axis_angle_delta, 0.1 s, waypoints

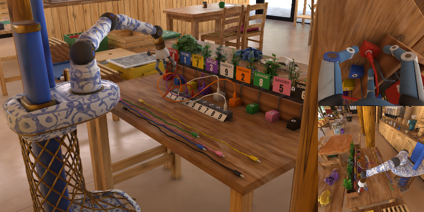R 683 238 882, 26 2 -97, 97 -1 26, 72, tips 0 -41 147, 36 20 147, -43 24 146. Base. Camera -532 -1471 1505, 52 77 -38, 82 -57 -4

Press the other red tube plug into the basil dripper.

position: 0.0 -0.1 0.2; rotation: -0.23 -0.63 0.74 0.5; gripper: 7.3; thumb: 0.0 0.0 0.0; index: 0.0 0.0 0.0; middle: 0.0 0.2 0.0
base: 0.0 0.0 0.0
